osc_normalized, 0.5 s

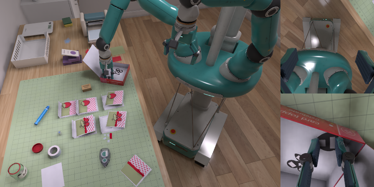R 385 -490 20, 0 0 -100, 66 -75 0, 27. L 434 -65 378, 0 0 -100, 0 -100 0, 96. Camera 1005 118 862, -55 -34 -76, -52 85 0

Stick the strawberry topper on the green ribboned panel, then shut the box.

[0.006, -0.001, 0.040, 0.000, 0.000, 0.000, 0.46, 0.000, 0.000, 0.000, 0.000, 0.000, 0.000, -1.00]
